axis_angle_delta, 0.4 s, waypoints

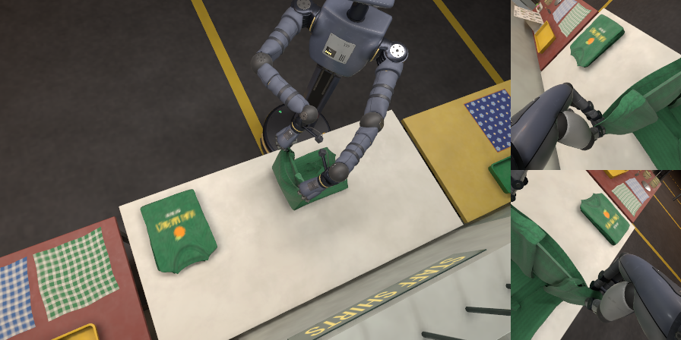R 606 7 305, -13 8 -99, 88 -45 -16, 1, tips 15 30 124, 21 46 124, 3 47 125, -13 47 122, -28 49 109. L 740 168 305, -11 11 -99, -73 66 16, 0, tips 14 -35 124, 21 -48 125, 8 -49 126, -13 -47 122, -27 -49 109. Base. Camera 1258 44 1584, -36 -8 -93, -47 87 11

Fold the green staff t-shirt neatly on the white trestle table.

right position: -2.9 2.5 -1.3; rotation: -0.12 -0.06 0.99 2.8; gripper: 0.0; thumb: 0.4 3.4 -1.4; index: -0.2 -1.7 -0.9; middle: 0.2 -0.9 -0.5; ring: 0.0 0.0 0.0; little: 0.0 0.0 0.0
left position: -2.9 2.6 -1.5; rotation: -0.40 -0.24 0.89 1.0; thumb: 0.5 -3.4 -1.5; index: -0.3 2.0 -1.1; middle: -0.3 1.0 -0.6; little: 0.0 0.0 0.0
base: 0.0 0.0 0.0
